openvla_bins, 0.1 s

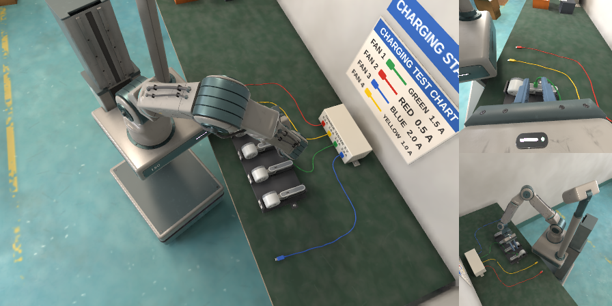R 109 -125 1026, -35 -45 82, 88 -46 12, 24. Base. Camera 991, 6 -43 -90

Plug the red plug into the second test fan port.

127 125 123 140 129 118 56 128 128 128
